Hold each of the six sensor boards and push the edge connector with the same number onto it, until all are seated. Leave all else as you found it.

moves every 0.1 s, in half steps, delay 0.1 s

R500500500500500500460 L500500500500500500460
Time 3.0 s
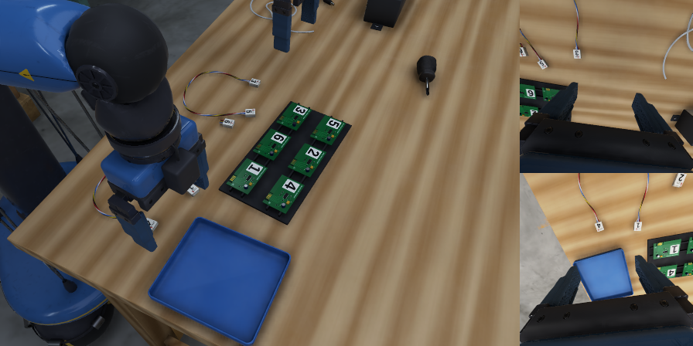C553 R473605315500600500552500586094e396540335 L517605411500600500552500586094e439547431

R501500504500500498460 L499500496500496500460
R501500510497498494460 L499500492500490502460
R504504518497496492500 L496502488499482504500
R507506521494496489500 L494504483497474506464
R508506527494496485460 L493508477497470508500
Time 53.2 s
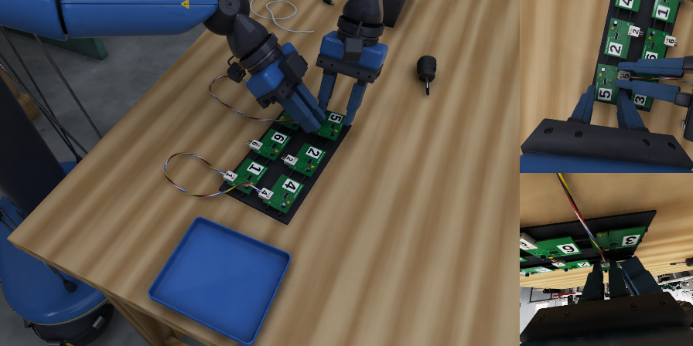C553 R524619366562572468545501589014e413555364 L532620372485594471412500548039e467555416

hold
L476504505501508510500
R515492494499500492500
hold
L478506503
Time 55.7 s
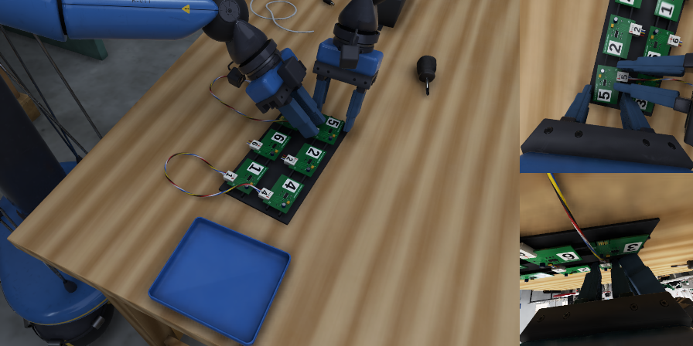C553 R524621366563571469545500589020e414554365 L531623371484594469411500546050e466556417

hold
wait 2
R500492500 L500496500
R498484498 L500490500
R495476495 L498486500
R492470489 L498482502500500500473
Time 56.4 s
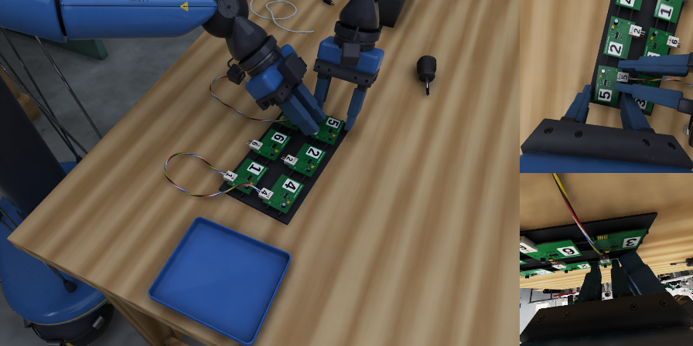C553 R524618365563571469545500589020e412557364 L532622371485594469411500546050e466556417

R487476478 L498480502502502500500
R477486465 L494478503502506498500
R474486459 L489480508503512492500
R476484459 L482486517506518485500
R476484459 L477494521507522481500
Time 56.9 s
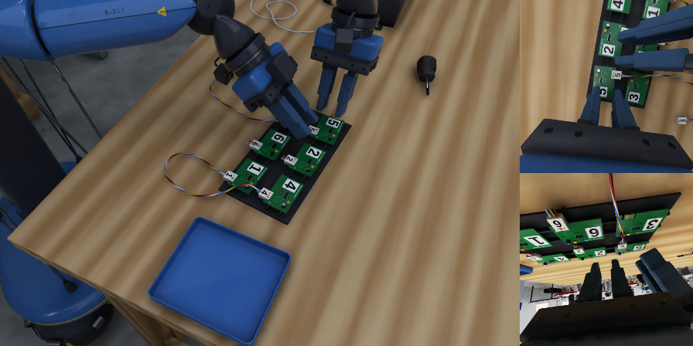C553 R519613356563571469545500589020e403565358 L529616374488596473416505554023e461561418

R475484463 L475500526507526479500
R479488466 L471502526509528479500
R482496470 L471502526509528477500
R487500476 L471502526509528477500
R492498485 L471500526509528479500
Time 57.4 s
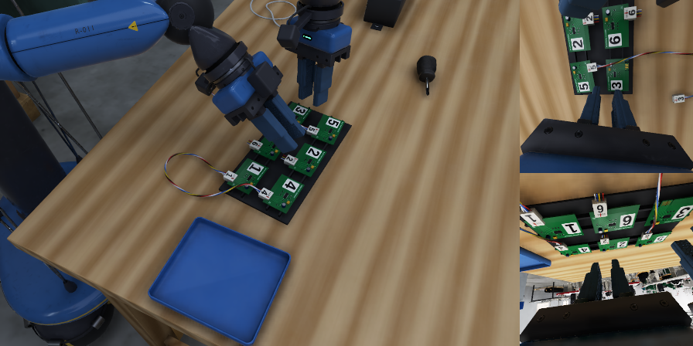C553 R513610348563571469545500589020e398570355 L523617380502598481433516572023e450570421

R495500495 L471500526509528479500
R498500498 L471502526509528479500
L471502526507528479500
L471500526507528479500
L471500524509528479500
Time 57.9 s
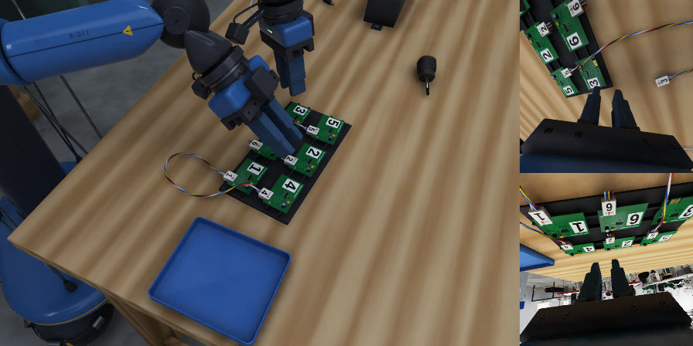C553 R512610346563571469545500589020e396570354 L514617388521597486462521590023e431580428

L473500524509526477500
L473500524509526477500
L471500524509528479500
L475500522509528479500
L476500519507528479500
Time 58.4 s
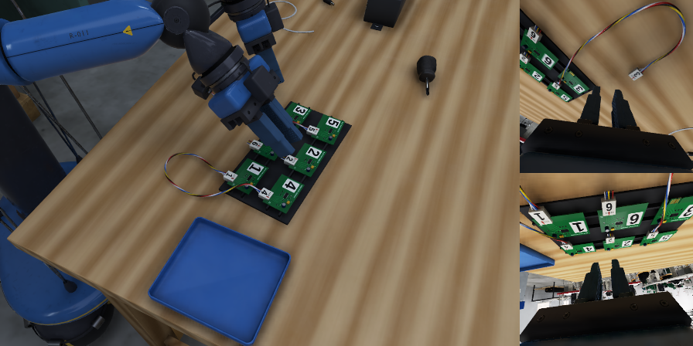C553 R512610346563571469545500589020e396570354 L506617395538592487492517598023e414584435

L478500517507528477500
L482502517509526477500
L484502514509526477500
L485502510507528479500
L487502508507526479500
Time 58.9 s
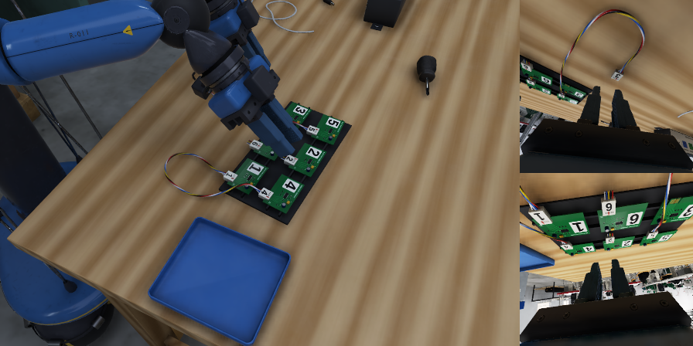C553 R512610346563571469545500589020e396570354 L501617398552584482518509598023e401584441

L491502507507524479500
L493502507506518485500
L495502505505512489500
L496500503
L498500500500502498500
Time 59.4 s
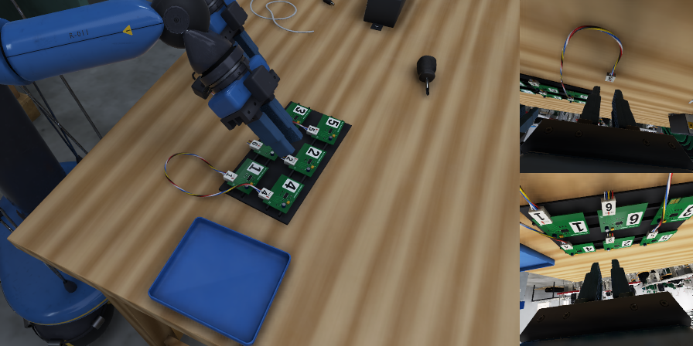C553 R512610346563571469545500589020e396570354 L499618400560577477536500593023e391583445

hold
hold
L502508502
L502518502
L502522502
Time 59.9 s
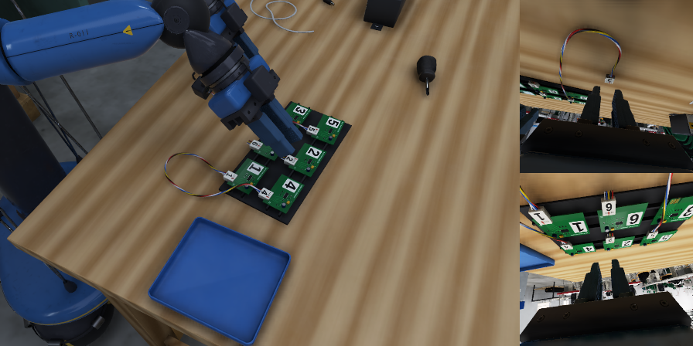C553 R512610346563571469545500589020e396570354 L500620400560576476537500593023e391583445

L500520502
L500516500500502500500
L500512500
hold
hold
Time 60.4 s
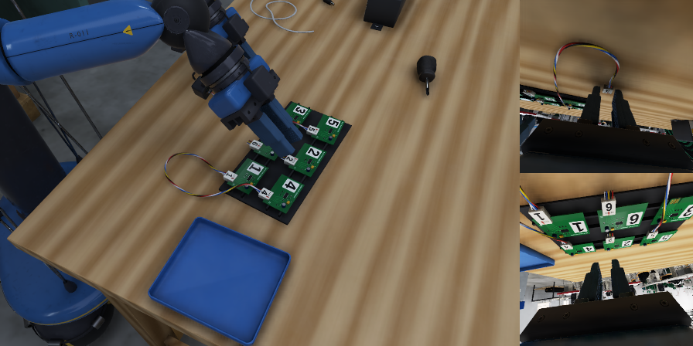C553 R512610346563571469545500589020e396570354 L500624400560576476537500593023e391583445

L500500500500500500477
hold
hold
hold
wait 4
L500488500500496500500
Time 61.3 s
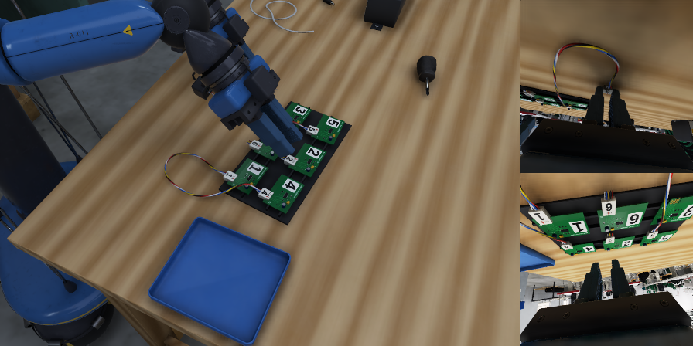C553 R512610346563571469545500589020e396570354 L500624400560576476537500593014e391583445

L500478500500490500500
L505470493500484500500
L514468484500478500500
L523480475500474502500
L528494466500472500500
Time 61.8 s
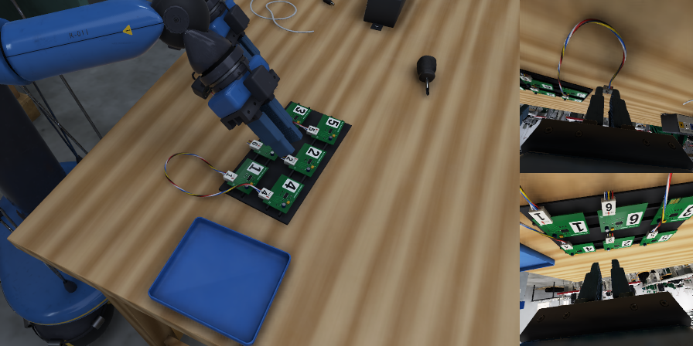C553 R512610346563571469545500589020e396570354 L503617397563577486521500598014e397584444

L522512469500472500500
L515524480500474500500
L507526491500482500500
L502522498500490500500
L500514502
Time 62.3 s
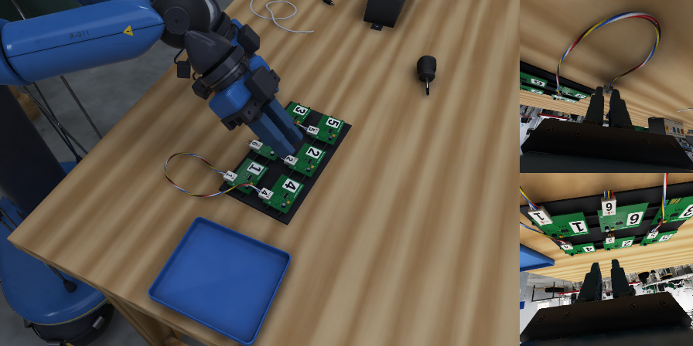C553 R512610346563571469545500589020e396570354 L507622392564577500501500600014e404584439

L498508502500498500510
L498504500500500500509
hold
hold
hold
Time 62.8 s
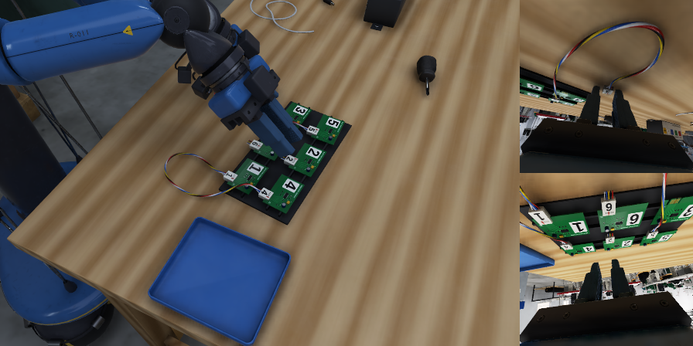C553 R512610346563571469545500589020e396570354 L506624392564577500500500600024e404584440

hold
hold
hold
hold
R499500504500498500503 L502496502
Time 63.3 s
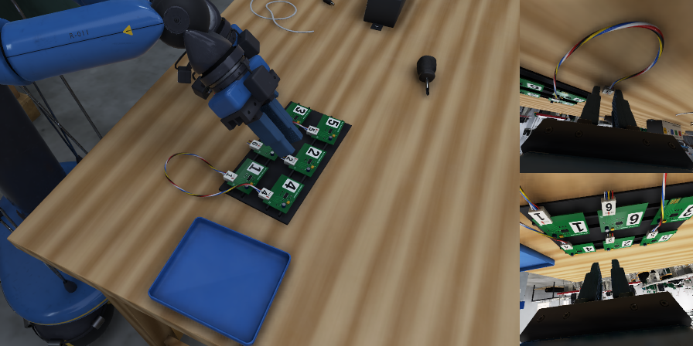C553 R512610346563571469545500589020e396570354 L506624392564577500500500600023e404584440

R499500508 L505492505
R498500512500496500500 L505486509
R498502516500494500500 L508482515500500500527
R497502521500494500500 L511482519498498502500
R497502525500494500500 L511478521497494506500
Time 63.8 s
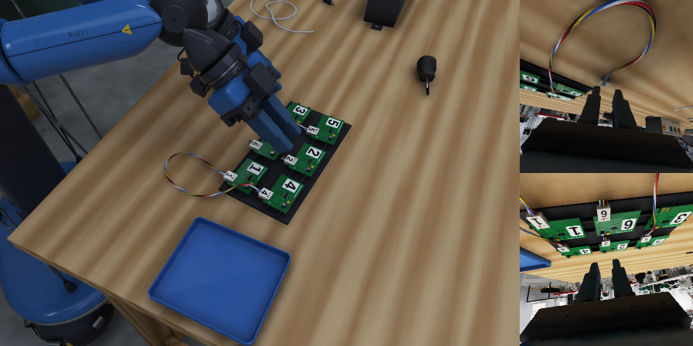C553 R512611350564571471541500591023e395571355 L508620396564577500500501600032e404584439

R496504527500494500500 L513474524493488511500
R496504529500494500500 L516474528492484515500
R494504533500494500500 L524478529491482519500
R495504535500494500500 L532484530489480522500
R495506537500494500500 L536490529489478522500
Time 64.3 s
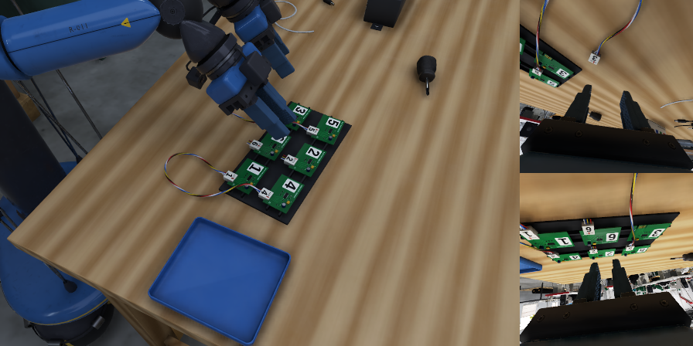C553 R511612358565571475536500593023e394571356 L513614402553585501486507599050e411584436

R493506539500494500500 L534492526489478522500
R493504537500494500500 L531494522489478522500
R495502537500494500500 L531494518489480522500
R495504537500494500500 L528494512487480522500
R495504539500494500500 L523494507487478522500
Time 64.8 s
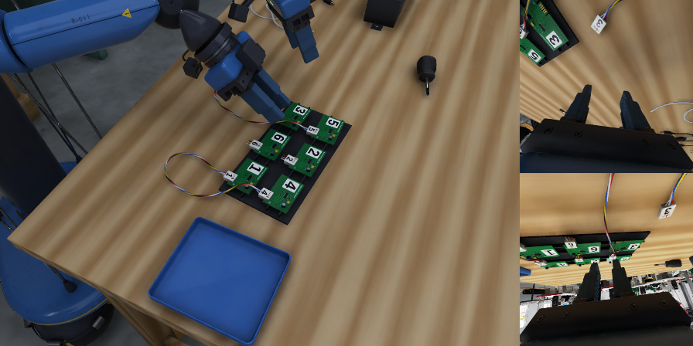C553 R509613368567571478531500595023e393572359 L523612409534594500465513593050e428581432

R493504539500494500500 L520496501489478522500
R493504537500494500500 L518496496489480520500
R493506537500494500500 L513496490489480520500
R495504537500494500500 L510498486489480522500
R495504537500494500500 L510498483489480522500
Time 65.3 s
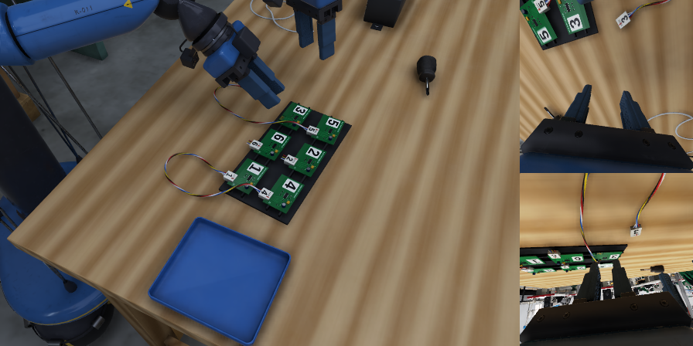C553 R508615379568571482525500597023e392572362 L527612408514599493444514582050e443575430

R494504533500494500500 L507500481489478522500
R494504531500494500500 L503502479487478522500
R496506527502494500500 L499502478487480520500
R497506523502494498500 L499502476489480520500
R497504521500494500500 L499502478489480522500
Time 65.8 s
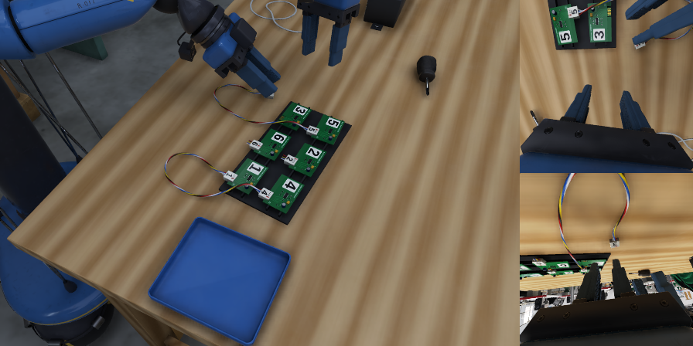C553 R506616388569571487519500598023e392571365 L529612401494598482425508565050e455568429

R496504519500494500500 L499502480489480520500
R498504516500494500500 L498502484488480518500
R498504512 L499500490490486515500
R497500510500498500500 L501498494493490511500
hold
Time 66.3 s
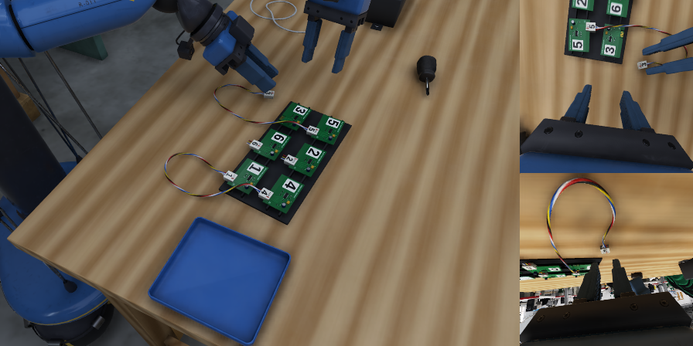C553 R506617392570571489515500599023e392571366 L529613398483594472415501553050e460565429

hold
hold
R500510500
R498520502
R498522502500502500500
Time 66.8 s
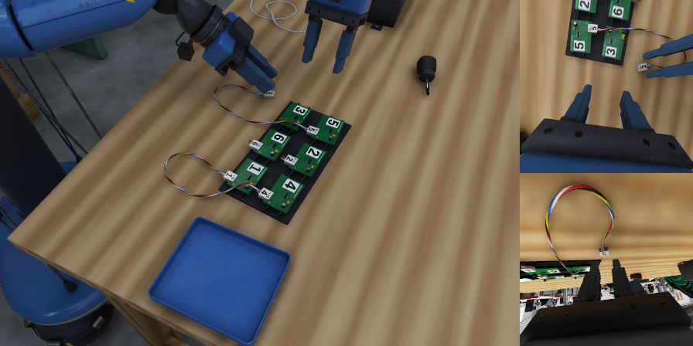C553 R506619393570571489515500599023e392571366 L529613397482594471414500552050e461564429

R500520500
R500514500
R500510500
hold
hold
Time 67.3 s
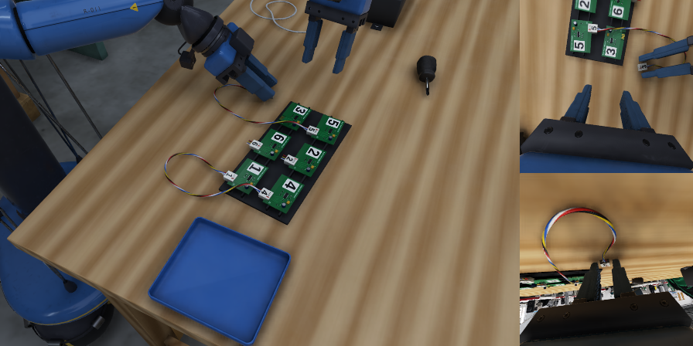C553 R506623393570571489516500599023e392571367 L529613397482594471414500552050e461564429

R500500500500502500477
hold
hold
hold
hold
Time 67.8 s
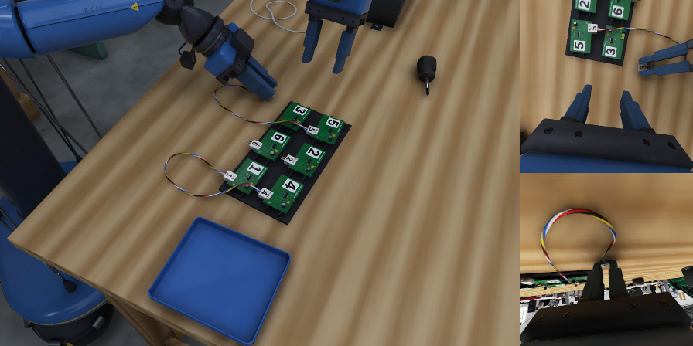C553 R506624393569571488517500599014e393570367 L529613397482594471414500552050e461564429

hold
R498488500500502500500 L495502495
R499478496500506500500 L492504487
R509484481500512500500 L487506480
R517494465500516500500 L484508474
R512504454500518500500 L482510470
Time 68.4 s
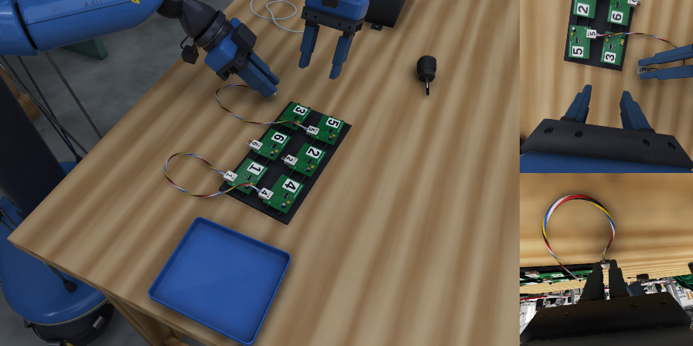C553 R507620389568571483525500597014e395569367 L526614393482594471414500552050e459565427

R503508447500518500500 L479510466
R493506450500516498500 L479510466
R486502459500514498500 L480510468
R488500471498510500500 L482510470
R491498481 L485508476
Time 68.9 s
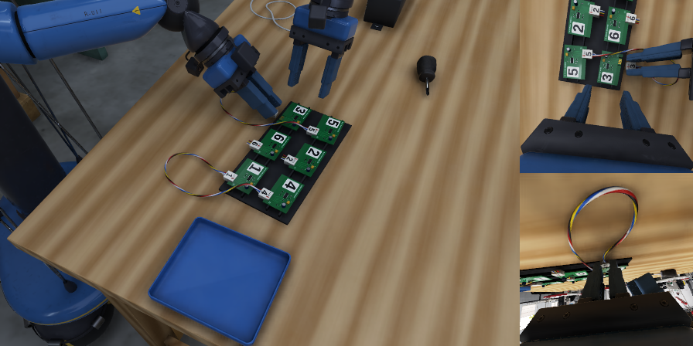C553 R506622377566571473538500593014e393571364 L521617384482594471414500552050e455568424

L487506482
R500498498 L492504487
R500498500 L495502493
hold
hold
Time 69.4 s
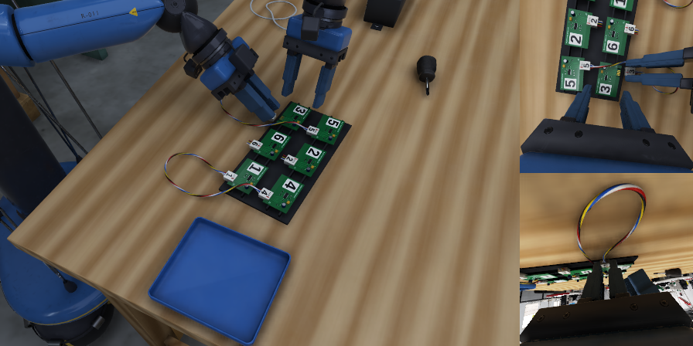C553 R506622376565571473538501592014e393571364 L519619381482594471414500552050e453568423

L500500500
hold
L497506494
L495512491
L495516493
L497516496
L500514500
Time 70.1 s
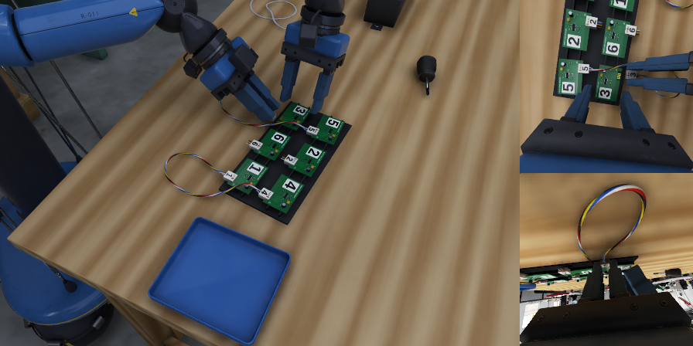C553 R506622376565571473538501592014e393571364 L518621380482594471414500552050e453568423

L500510500
L500504500
hold
L500500500500500500460
L500500500500500500460
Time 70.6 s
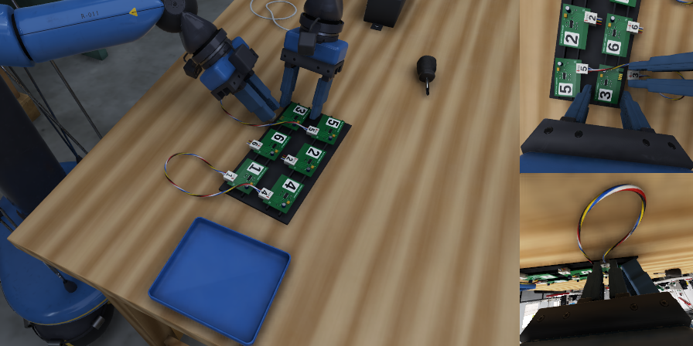C553 R506622376565571473538501592014e393571364 L518623380482594471415500552050e453569423

L500498500500500500460
L500498500500500500460
L500500500500498500490
L498500502500492500490
L494498503500486500490
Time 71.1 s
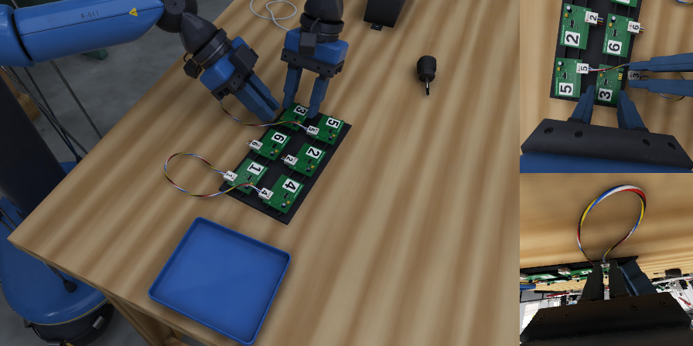C553 R506622376565571473538501592014e393571364 L518624380483594471413500550039e452569423

L494498503500484500500
L494500503500484500500
L496500503500490500500
hold
hold
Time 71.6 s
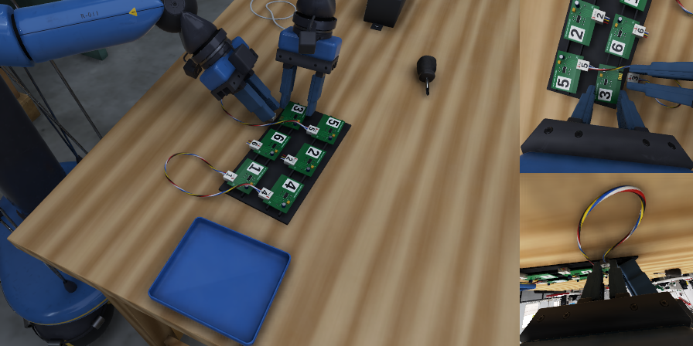C553 R506622376565571473538501592014e393571364 L517623380486594469408500540039e449571424

hold
hold
R506496499503500504500
R512494496503502506500
R512496496
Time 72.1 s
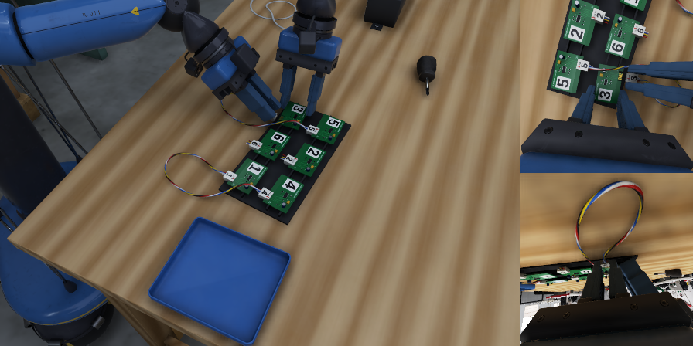C553 R507621376564572473538500592014e394571364 L517623380486594469408500540039e449571424

R508500497
R510500497 L496500501500502502500
R511498494500500498500 L492500501501504504500
hold
hold
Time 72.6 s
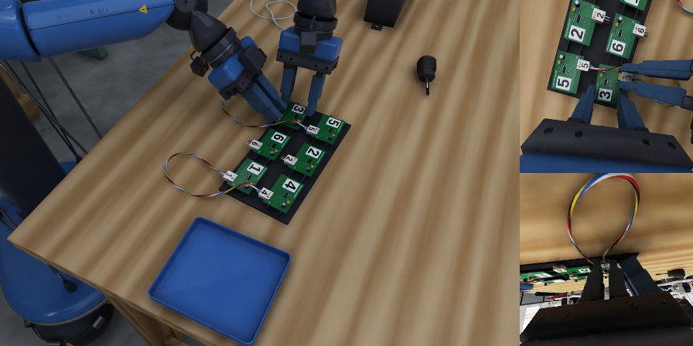C553 R509621375563573473539501592014e397569364 L517623380486594469408500540039e450571424

hold
R510498497499500496500 L490500501501504504500
R513498494 L488500502501506504500
R515498494 L486500502501508506500
R517498494499500496500 L484502504
hold
L484502502
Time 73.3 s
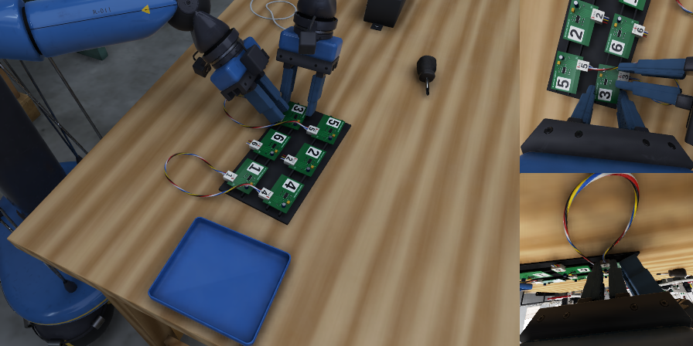C553 R510621374563573473539500592014e398568364 L517623380486594469409500541039e450571424

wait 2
R510498497 L488500502501504506500
R506498497500500498500 L492500501501502504500
R500498500 L496500501498500500500
R498498502500500500500 L502500500498496498500
R496498503
hold
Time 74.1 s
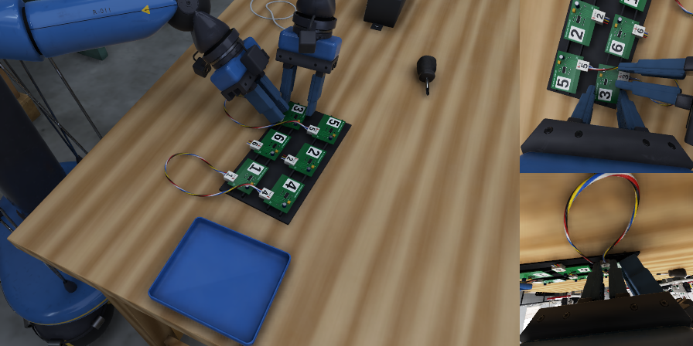C553 R510621374563573473539501592014e398568364 L517623380486594468408500540039e449571424

hold
R498498502 L502500498
R498498502502500500510 L500500498502500500511
R498498502502500500506
hold
L500500500
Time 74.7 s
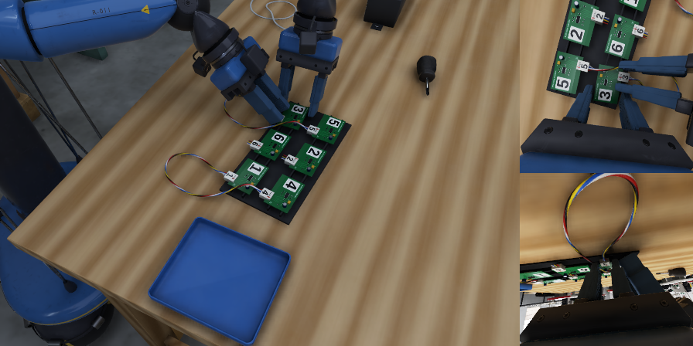C553 R509621374563573473539500592023e397568364 L517624380486594469408499540050e450571424

hold
hold
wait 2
R500486500 L500494500
R495472497 L500486500
R479470483 L500480500
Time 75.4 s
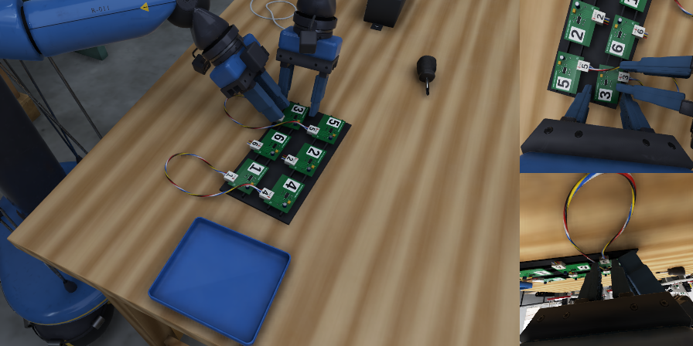C553 R509618374563573473539500592020e397569364 L517622380486594469408500540050e449571424

R461474467498500500527 L500476502
R443480453 L503472508
R429484441 L508474515
R423484436 L513476522
R423484436 L516478526
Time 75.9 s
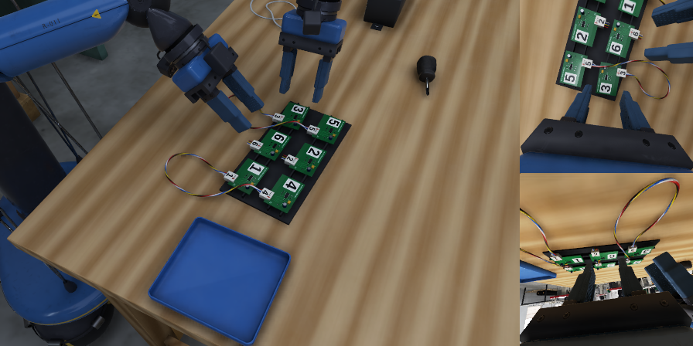C553 R495613363563573473539500592047e384577358 L518616383486594469408500540050e450570425

R423484436 L516474526
R425484436 L513472522
R427486437 L513472520
R429488441 L513476520
R441490450 L513484520
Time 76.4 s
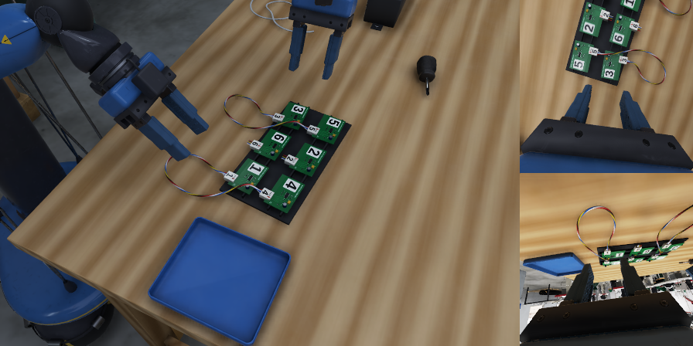C553 R474608345563573473539500592047e362583349 L523609389486594469408500540050e454568427

R452492458 L511494521
R463496469 L510498517
R475498479 L508498511
R486500490
R495500497 L500500502
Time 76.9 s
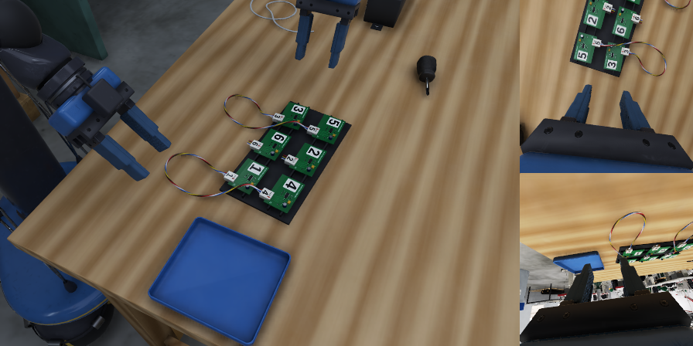C553 R463607336563573473539500592047e349584347 L525607394486594469408500540050e456567428

hold
hold
hold
R500500500
hold
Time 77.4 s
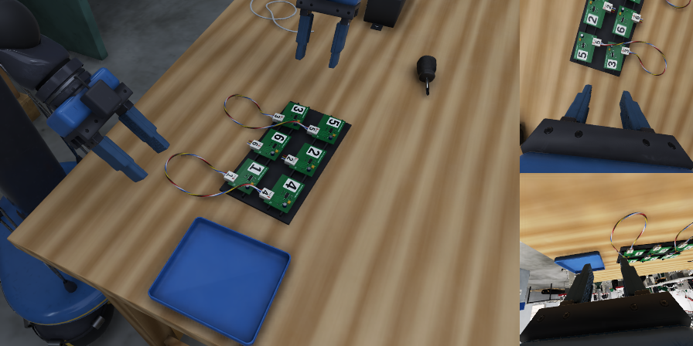C553 R463607336563573473539500592047e349584347 L525608394486594469408500540050e456567428

hold
hold
hold
hold
hold
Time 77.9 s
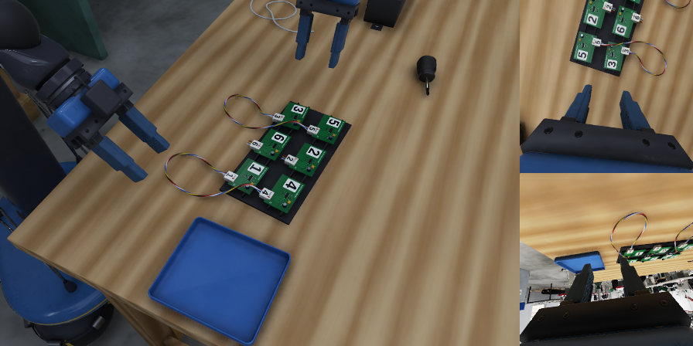C553 R463607336563573473539500592047e349584347 L525608394486594469408500540050e456567428

done
